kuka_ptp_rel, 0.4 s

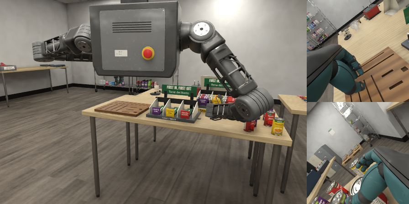R joints -29 39 -11 113 130 98 10, 329 -537 102, 74 -63 -22, -65 -76 1, 71, tips 15 4 124, 23 90 126, 6 90 125, -10 40 66. L joints 44 76 -55 122 50 -51 41, 519 300 222, 10 -4 -99, -97 20 -10, 16, tips 15 -31 125, 24 -62 126, 6 -62 126, -10 -40 66. Torso joints 397. Base. Camera -834 -244 431, 95 21 -24, 21 -98 0

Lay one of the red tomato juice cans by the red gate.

R: PTP_REL {A1 3.18, A2 -2.44, A3 -3.26, A4 -8.58, A5 -1.69, A6 -2.91, A7 4.83}
R: GRIP(71.0)
L: PTP_REL {A1 0.01, A2 -0.09, A3 0.00, A4 0.00, A5 -0.05, A6 -0.05, A7 0.05}
